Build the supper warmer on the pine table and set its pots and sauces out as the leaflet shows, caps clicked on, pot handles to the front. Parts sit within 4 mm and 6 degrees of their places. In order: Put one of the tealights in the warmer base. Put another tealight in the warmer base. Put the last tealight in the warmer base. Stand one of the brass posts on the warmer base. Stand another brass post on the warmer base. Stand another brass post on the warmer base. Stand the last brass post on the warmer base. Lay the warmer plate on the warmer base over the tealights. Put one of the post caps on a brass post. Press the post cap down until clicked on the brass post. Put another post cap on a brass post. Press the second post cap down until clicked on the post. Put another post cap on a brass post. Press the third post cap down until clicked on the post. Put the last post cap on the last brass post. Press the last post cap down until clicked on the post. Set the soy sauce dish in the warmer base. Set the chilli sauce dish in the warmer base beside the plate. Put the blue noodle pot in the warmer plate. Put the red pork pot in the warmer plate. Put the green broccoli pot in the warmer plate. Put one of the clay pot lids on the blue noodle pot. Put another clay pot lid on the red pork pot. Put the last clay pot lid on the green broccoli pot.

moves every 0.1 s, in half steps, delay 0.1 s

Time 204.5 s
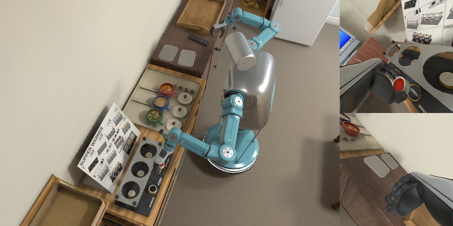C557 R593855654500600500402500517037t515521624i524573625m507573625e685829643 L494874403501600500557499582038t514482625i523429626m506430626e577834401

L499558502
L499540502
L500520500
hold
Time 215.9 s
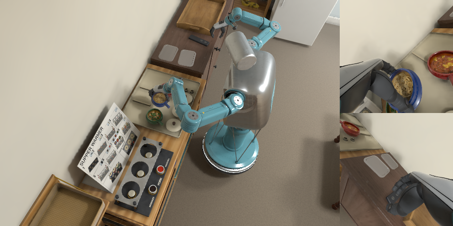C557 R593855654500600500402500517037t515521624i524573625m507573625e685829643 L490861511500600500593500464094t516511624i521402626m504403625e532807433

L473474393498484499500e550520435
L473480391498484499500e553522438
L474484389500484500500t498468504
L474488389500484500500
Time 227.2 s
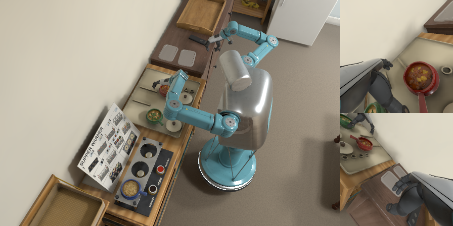C557 R582855618500600500401500517037t515521624i524573625m507573625e673830607 L500874540500600498592499462096t515530612i521376613m504376614e510814459

L512504545502506501500
L505502522
hold
hold
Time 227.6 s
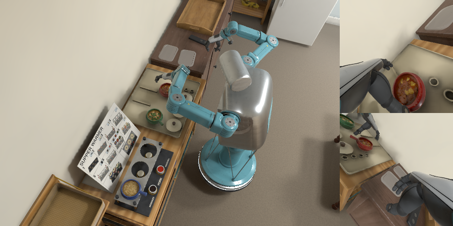C557 R582855618500600500401500517037t515521624i524573625m507573625e673830607 L503875551500600499591500458096t515530612i521376613m504376614e513815468

hold
L496504498t500498501i500504502m500502502
L495510496t500496503i500506504m500505504
L495522496
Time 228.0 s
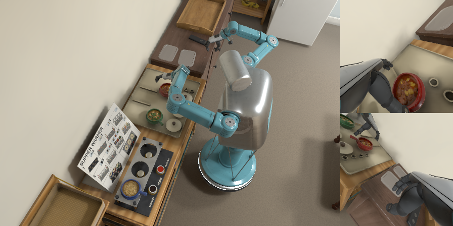C557 R582855618500600500401500517037t515521624i524573625m507573625e673830607 L503875551500600499591500458096t515530612i521377613m504376614e513816468

L498530499i500504503m500505504
L500534500t500498501i500504503m500505504
L500532500i500504503m500505504
L500524500t500498502i500504503m500506504
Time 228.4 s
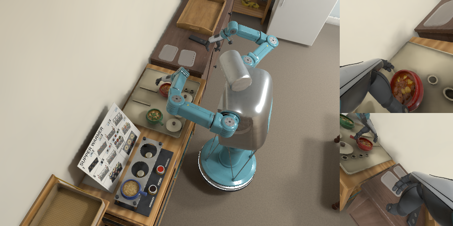C557 R582855618500600500401500517037t515521624i524573625m507573625e673830607 L503880550500600499591500458096t515526615i521383617m504382619e513819468

L500516500t500496502i500505503m500506503
Lt500496502i500505503m500506503
Lt500495502i500505503m500506503
L500500500t500496502i500505503m500505502
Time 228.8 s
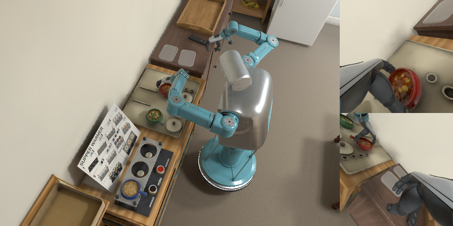C557 R582855618500600500401500517037t515521624i524573625m507573625e673830607 L503884550500600499591500458096t515521618i521389621m504390624e513821469

Lt500497502i500505503m500505501
Lt500498502i500506502m500505500
Lt500496502i500506502m500505500
Lt500495503i501500500m500505500
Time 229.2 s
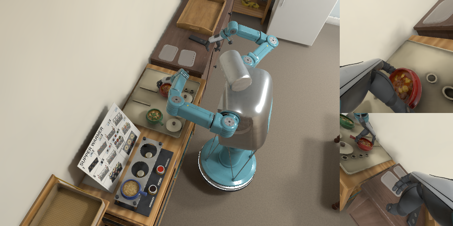C557 R582855618500600500401500517037t515521624i524573625m507573625e673830607 L503884550500600500591500458096t515518620i521396625m504397625e513821469

Lt500495502m500506500
Lt500496502m500506500
Lt500495502i500498499m500506500
Lt500494501i500504501m500502500
